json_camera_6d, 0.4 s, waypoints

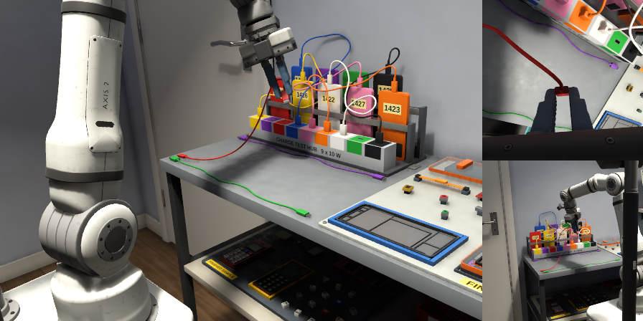R 91 -152 983, 35 91 21, 89 -26 -39, 15. Base. Camera 1152, -7 -94 -34
{"arm": {"position": [0.091, -0.152, 0.983], "rotation": [0.299, -0.321, 0.899, 0.886, -0.257, -0.386], "gripper": 0.015}, "base": [0.000, 0.000, 0.000]}

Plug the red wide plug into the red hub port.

{"arm": {"position": [0.088, -0.172, 1.049], "rotation": [0.439, -0.535, 0.722, 0.813, -0.106, -0.573], "gripper": 0.000}, "base": [0.000, 0.000, 0.000]}
